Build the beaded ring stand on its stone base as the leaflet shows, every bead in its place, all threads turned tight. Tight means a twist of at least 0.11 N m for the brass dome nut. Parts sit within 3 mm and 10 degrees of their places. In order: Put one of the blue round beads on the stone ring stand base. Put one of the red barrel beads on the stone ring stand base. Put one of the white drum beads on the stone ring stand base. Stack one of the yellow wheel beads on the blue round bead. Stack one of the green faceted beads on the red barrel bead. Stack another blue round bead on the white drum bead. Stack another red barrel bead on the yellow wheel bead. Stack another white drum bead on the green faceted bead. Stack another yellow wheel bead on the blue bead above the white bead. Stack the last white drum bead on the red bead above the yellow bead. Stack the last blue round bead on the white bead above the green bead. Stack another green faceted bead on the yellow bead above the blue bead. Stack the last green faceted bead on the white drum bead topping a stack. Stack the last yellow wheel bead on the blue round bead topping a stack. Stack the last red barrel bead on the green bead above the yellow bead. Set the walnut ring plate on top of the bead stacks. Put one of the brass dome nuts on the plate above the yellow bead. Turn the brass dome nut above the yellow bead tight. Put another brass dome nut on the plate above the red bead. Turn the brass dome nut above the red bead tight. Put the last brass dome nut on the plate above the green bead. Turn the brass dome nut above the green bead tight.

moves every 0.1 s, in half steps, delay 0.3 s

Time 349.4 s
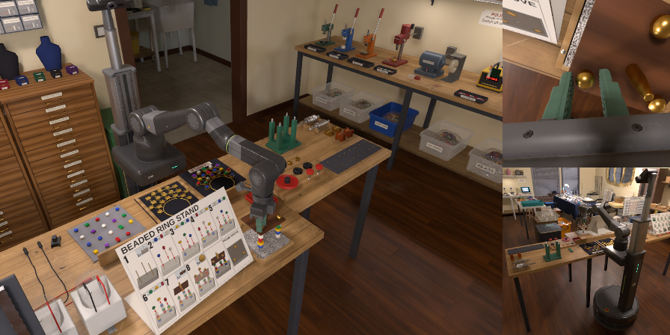C535 R510737498500600500506500600027e454663571

R498498502500384500500
R498498502500384500500
R498498502500386500500
R498498502500386500500
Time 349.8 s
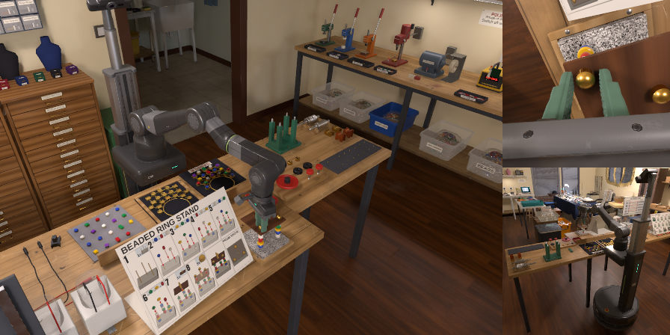C535 R510737498500600500426500567027e454662571

R498498502500384500500
R498498502500384500500
R498498500500384500500
R498498500500384500500
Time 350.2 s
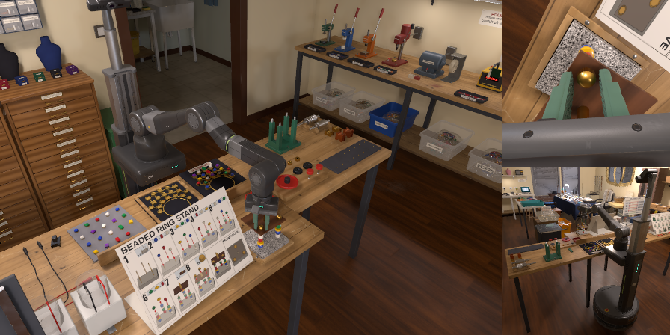C535 R510737498500600500400500495027e453662571

R498500502500386500500
R500498502500386500500
R500498502498384500500
R498498502498384500500
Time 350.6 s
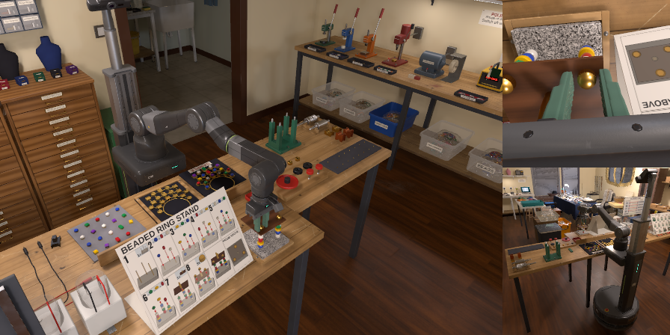C535 R510737498500600500441500419027e453663571

R498496502500384500500
R498498502500384500500
R498500502500386500500
R498498502498386500500
